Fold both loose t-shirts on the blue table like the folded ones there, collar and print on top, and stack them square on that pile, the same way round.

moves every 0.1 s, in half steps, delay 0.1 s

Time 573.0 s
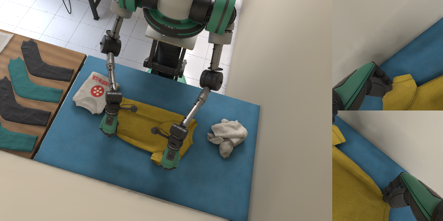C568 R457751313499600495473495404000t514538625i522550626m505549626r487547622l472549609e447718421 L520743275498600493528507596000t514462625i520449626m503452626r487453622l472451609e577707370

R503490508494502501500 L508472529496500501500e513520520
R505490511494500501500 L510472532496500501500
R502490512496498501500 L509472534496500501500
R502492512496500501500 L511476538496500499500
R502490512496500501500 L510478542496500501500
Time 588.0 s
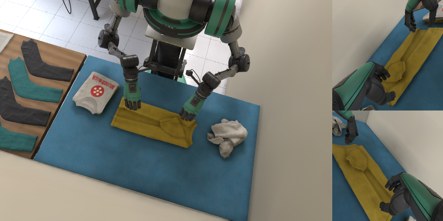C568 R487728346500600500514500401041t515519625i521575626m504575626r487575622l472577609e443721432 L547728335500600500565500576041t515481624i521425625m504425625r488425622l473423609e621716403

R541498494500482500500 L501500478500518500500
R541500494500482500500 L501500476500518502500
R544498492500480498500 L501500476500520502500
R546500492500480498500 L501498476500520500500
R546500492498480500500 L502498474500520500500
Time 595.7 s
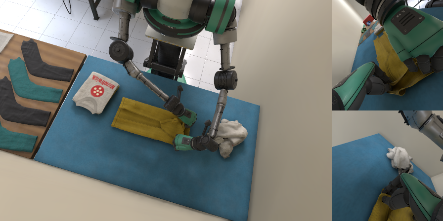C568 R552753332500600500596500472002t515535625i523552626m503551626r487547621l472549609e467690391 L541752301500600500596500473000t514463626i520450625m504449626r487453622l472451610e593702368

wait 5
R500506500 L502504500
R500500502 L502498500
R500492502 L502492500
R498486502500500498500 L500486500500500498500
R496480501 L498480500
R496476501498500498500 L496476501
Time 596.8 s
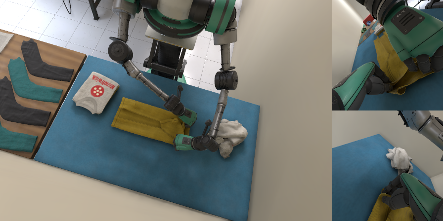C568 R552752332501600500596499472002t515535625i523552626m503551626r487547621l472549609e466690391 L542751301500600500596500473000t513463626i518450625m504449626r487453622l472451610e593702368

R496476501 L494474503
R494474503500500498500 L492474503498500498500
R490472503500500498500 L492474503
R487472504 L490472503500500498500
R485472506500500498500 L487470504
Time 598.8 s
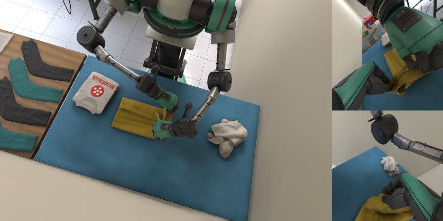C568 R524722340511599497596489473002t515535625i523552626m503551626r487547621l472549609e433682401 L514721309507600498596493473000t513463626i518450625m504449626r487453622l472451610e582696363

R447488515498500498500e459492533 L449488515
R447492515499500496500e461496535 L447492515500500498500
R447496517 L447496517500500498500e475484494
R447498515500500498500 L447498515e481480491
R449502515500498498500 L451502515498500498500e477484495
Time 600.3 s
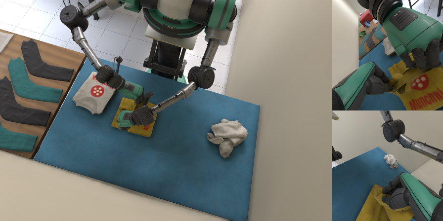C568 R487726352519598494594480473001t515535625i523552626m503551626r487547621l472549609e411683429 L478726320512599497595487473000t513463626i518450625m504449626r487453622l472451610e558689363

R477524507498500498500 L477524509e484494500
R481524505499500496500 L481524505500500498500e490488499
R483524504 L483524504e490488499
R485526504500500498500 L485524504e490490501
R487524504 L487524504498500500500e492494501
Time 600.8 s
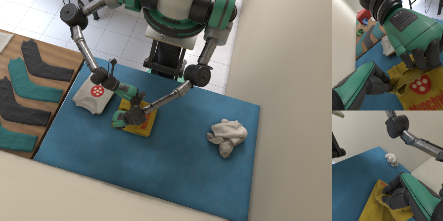C568 R481733353522597494594477473001t516535625i523552626m503551626r487547621l472549609e410686434 L472732322515599496595485473000t513463626i518450625m504449626r487453622l472451610e553687364

R489524505498500498500 L489522505e492496501
R492524503 L494524503e492500501
R494522501 L496522501500500498500e492496503
R496520501500500498500 L496520501e492496503
R498520502 L496518501e494496501
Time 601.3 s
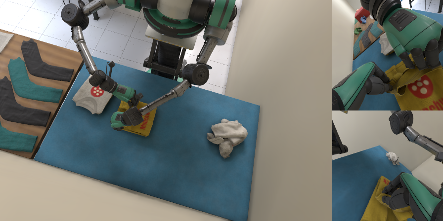C568 R478740354523597493593476474001t516535625i523552626m503551626r487547621l472549609e410687436 L469739323516599495595484473000t513463626i518450625m504449626r487453622l472451610e551685365

R498518502 L498518502e496498501
R500516502500500498500 L500514500e496498501
R500508500 L502510500e498500500
hold
L500500500
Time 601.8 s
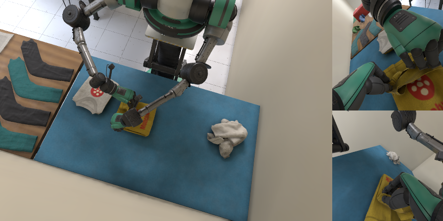C568 R478744354525597493593474474001t516535625i523552626m503551626r487547621l472549609e411689436 L469743323516599495595483473000t513463626i518450625m504449626r487453622l472451610e549685365

hold
hold
hold
L500498500500500498500
hold
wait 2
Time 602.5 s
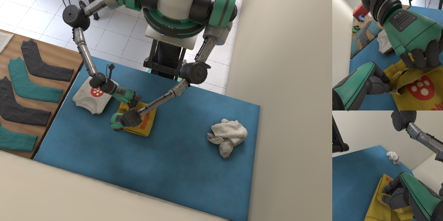C568 R478744354525597493593474474001t516535625i523552626m503551626r487547621l472549609e411689436 L469743323517598496595483473000t513463626i518450625m504449626r487453622l472451610e549684365

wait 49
L500498500500500502500
R498498500500500502500t501518493i498490496m501497497r500504501l499504501 L498498502t504477492i501510496m500504497r499496500l499496500
R498496502t500501498i499506500m500511500r499515502l497515502 L498498502500500502500t502497498i502493501m499490500r499483501l497485501e507496495
R498496502499500504500t500485500i499522501m501518500r499524501l499526501 L498498502500500502500t502517499i503479501m500477499r500474500l498477501e507494493
R498496502t500480500i499524500m500521500r500527500 L498496500502500502500t502522498i502474500m500480500r501475500l500478500e506492497
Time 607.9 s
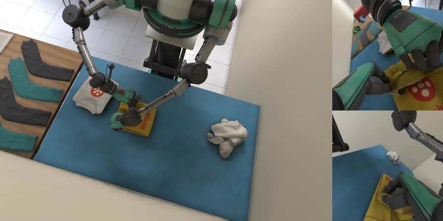C568 R477744354524597493593475474003t515536624i522554626m504555626r487552622l471554610e410689436 L468743323516599495595484473000t513463626i519449625m504447626r487448622l471446610e549684365

R498496502502500502500t500481500i499519498m501515499r501516499l502512499 L498496502501500504500i501478498m501486499r501485499l502486499
R496496501502500502500t500492499i499507498m500509499r501507499l502507498 L498496502t500509499i500489499m500492500l501491499
Rt500498500 L498496502502500502500l501495499
R498498502502500502500m500501500 L496496499502500502500e500490498
R498496502501500504500 Li500501500e503490496
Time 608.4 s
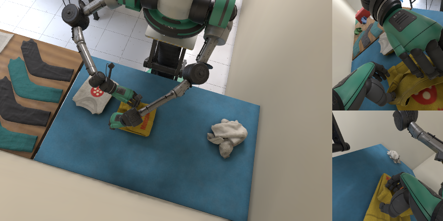C568 R476743355522597494594477473046t515516624i521577625m504577625r487577622l472578609e410688436 L467742323513599496595486473045t515483624i521422626m504424626r487423622l472421610e550684364

Rl500501500 L498496500500500502500
R498496500500500502500 L498496502499500504500
R496496501500500502500 L498496502501500504500e506494497
R496496501500500502500 L498498502e503488496
R498498502502500502500 L498496502500500502500e503490496
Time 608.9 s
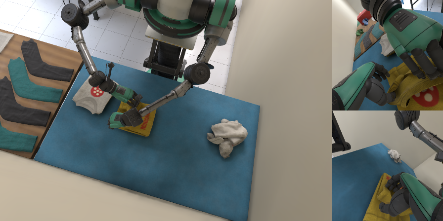C568 R476742355519598494594480473046t515516624i521577625m504577625r487577622l472579609e410687436 L466742323511599497596489473045t515483625i521423626m504423626r487423622l472420609e551682363

R498498502502500502500 L498496502e505496497
R498496500501500504500 L498496500502500502500e502496500
R498498502 L498498502502500502500
hold
hold
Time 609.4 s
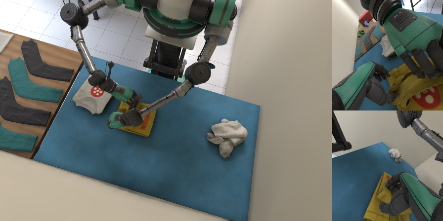C568 R475742355517598495595483473046t515516624i521577625m504577625r487577622l472579609e409686436 L466741324509600498596491473045t515483625i521423626m504423626r487423622l472420609e552680362

hold
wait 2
R500494500500500502500 L500494500500500502500
R500488500 L500490500501500504500
R502482500501500504500 L502486500501500504500
R502480500501500504500 L502484500
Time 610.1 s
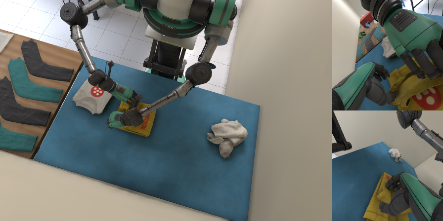C568 R474740355516599496595484473046t515516624i521577625m504577625r487577622l472579609e409686436 L465739324507600498596493472045t515483625i521423626m504423626r487423622l472420609e553681362

R504480501501500504500 L502482498501500504500
R502480500501500506500e497484494 L502480500501500506500
R504478501501500506500 L502482500501500506500
R504478499501500506500 L504480499501500504500
R504482499501500506500 L504482499501500504500
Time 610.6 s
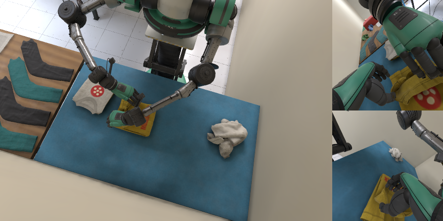C568 R475734355510599497596490473046t515516624i521577625m504577625r487577622l472579609e409682434 L466734323502600499596497473045t515483625i521423626m504423626r487423622l472420609e557680360

R506484499501500506500 L504482499501500504500
R510486499503500505500 L506484499501500504500
R515486496501500504500 L510484499
R517486494501500506500 L516486498
R521488495 L521488495
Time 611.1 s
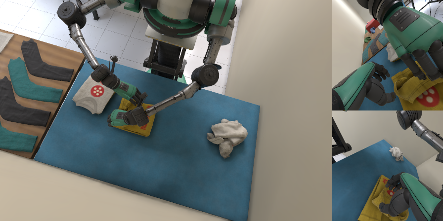C568 R478730354505600498596495472046t515516624i521577625m504577625r487577622l472579609e410681430 L468730323500600500596500473045t515483625i521423626m504423626r487423622l472420609e561680359

R523490493501500504500 L525490493
R523490491501500504500 L527490494
R523492493501500504500 L525490495
R523494495501500504500 L525492495
R521496495 L523494497
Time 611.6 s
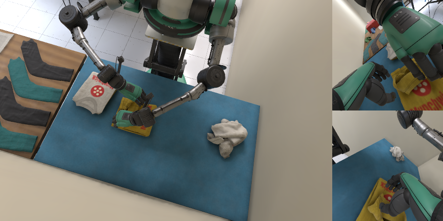C568 R483728352501600500596499472046t515516624i521577625m504577625r487577622l472579609e412681426 L474728321500600500596500472045t515483625i521423626m504423626r487423622l472420609e566680357

R517496494500500502500 L519496497
R508498497
L502498500
hold
hold
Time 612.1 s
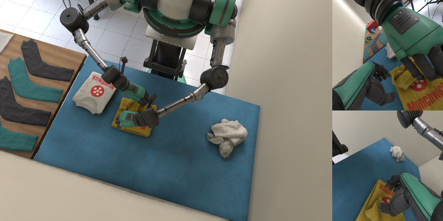C568 R486728351500600500596500472046t515516624i521577625m504577625r487577622l472579609e413681423 L477727321500600500596500472045t515483625i521423626m504423626r487423622l472420609e570680357

R495496505500504500500 L506498501
R489492509500506500500 L512498500
R482490512500508500500 L514498500
R478488511500510500500 L516498502
R476488513500512500500 L518496503
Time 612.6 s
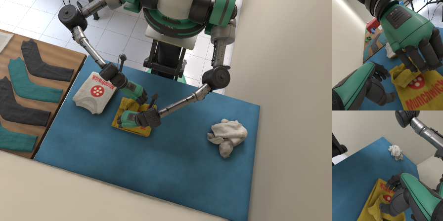C568 R483726353500600500595500468046t515516624i521577625m504577625r487577622l472579609e411680425 L480727321500600500596500473045t515483625i521423626m504423626r487423622l472420609e572680357

R476486515500514500500 L520496503
R473486516500514500500 L520498503
R471486516500514500500 L522498503e523496497
R467484518502516500500 L524498501e525494497
R465484519502516500500 L524496503
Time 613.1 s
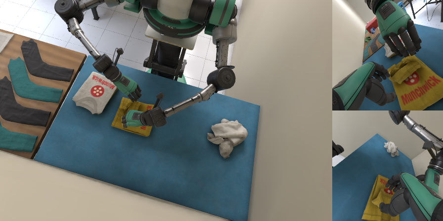C568 R476723357500600500590500456046t515516624i521577625m504577625r487577622l472579609e407677434 L485726321500600500596500472045t515483625i521423626m504423626r487423622l472420609e578681356

R465484519500516500500 L524498503
R465484519500516500500 L526498504
R463482521500518500500 L526498504
R462482523500518500500 L526498504
R460484523500518500500 L526500504
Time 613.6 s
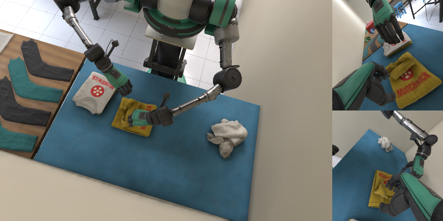C568 R466718363500600500581500442046t515516624i521577625m504577625r487577622l472579609e403672445 L492726322500600500596500472045t515483625i521423626m504423626r487423622l472420609e585681357

R458484522502518500500 L528500504
R458484522502518500500 L528500504
R458484522500518500500 L525498506
R456484522500518500500 L527500506
R456484524500516500500 L527500506
